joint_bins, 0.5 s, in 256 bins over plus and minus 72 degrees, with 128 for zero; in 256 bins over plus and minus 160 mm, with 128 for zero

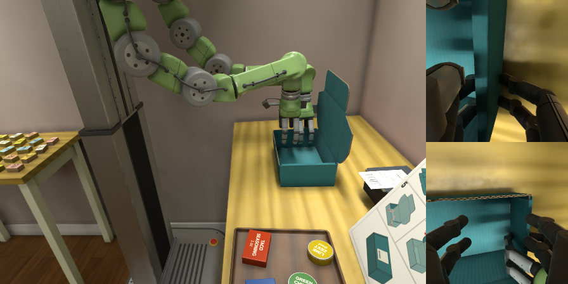R joints -27 5 35 57 155 112 82, 487 65 96, -1 22 -98, 0 98 22, 79, tips 19 -47 146, 18 48 146, -18 47 146, -18 -48 147. L joints -3 19 7 62 159 104 61, 558 126 31, 4 -20 -98, -2 98 -21, 5, tips 18 9 145, 18 -12 145, -18 -13 145, -18 7 144. Torso joints 807. Base. Camera 366 -829 521, -15 88 -44, 99 12 -10

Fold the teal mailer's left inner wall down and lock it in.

127 128 127 128 129 127 130 161 128 128 128 128 128 128 128 128 128 128 128 128 128 128 128 128 128 128 128 0 128 128 128 128 128 128 128 128 128 128 128 128 128 128 128 128
